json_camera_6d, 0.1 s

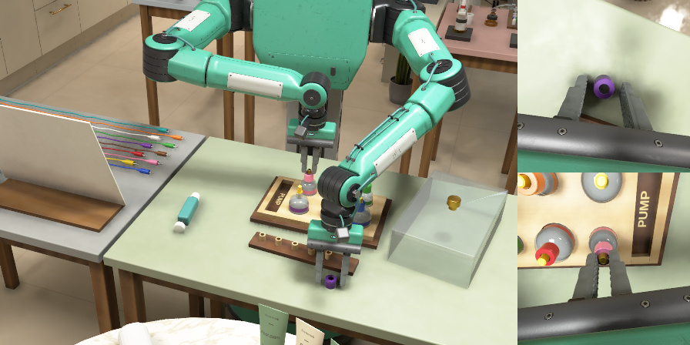R 125 -13 1637, -2 85 53, -98 -11 15, 14. L 154 224 1410, -5 94 34, -98 -11 15, 40. Base. Camera 959, 1 -85 -53
{"right": {"position": [0.125, -0.013, 1.637], "rotation": [-0.191, 0.518, -0.834, -0.981, -0.115, 0.154], "gripper": 0.014}, "left": {"position": [0.154, 0.224, 1.410], "rotation": [-0.179, 0.330, -0.927, -0.982, -0.109, 0.152], "gripper": 0.040}, "base": [0.000, 0.000, 0.000]}

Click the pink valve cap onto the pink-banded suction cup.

{"right": {"position": [0.125, -0.011, 1.638], "rotation": [-0.191, 0.516, -0.835, -0.981, -0.114, 0.154], "gripper": 0.014}, "left": {"position": [0.154, 0.224, 1.410], "rotation": [-0.179, 0.330, -0.927, -0.982, -0.108, 0.152], "gripper": 0.040}, "base": [0.000, 0.000, 0.000]}
